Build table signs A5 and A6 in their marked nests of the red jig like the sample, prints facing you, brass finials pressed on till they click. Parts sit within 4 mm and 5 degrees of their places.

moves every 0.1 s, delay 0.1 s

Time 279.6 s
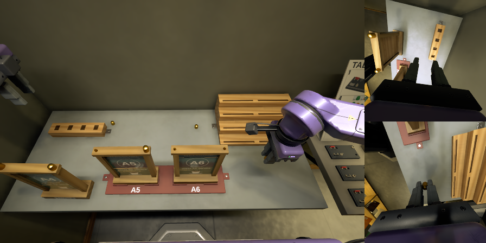C554 R564622301502600500499500600015e629548253 L393589331499600500499500600034e372554252 E499554

R437453497
R437453496
R444462496
R454474497
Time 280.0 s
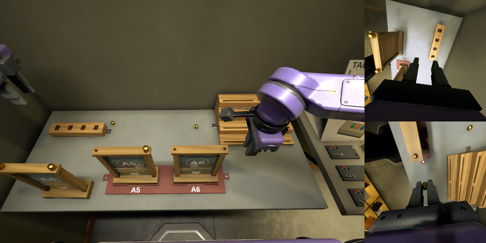C554 R546608301502600500499500600015e618533264 L393589331499600500499500600034e372554252 E499554

R469486498
hold
hold
R498499500
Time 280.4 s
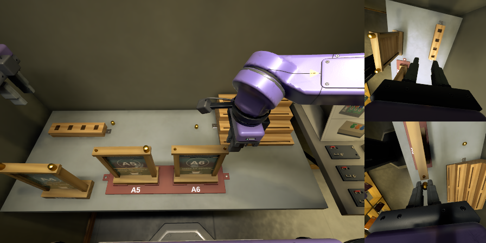C554 R534602300501600500499500600015e610527269 L393589331500600500499500600034e373554252 E499554

hold
hold
R495501500
R490501500
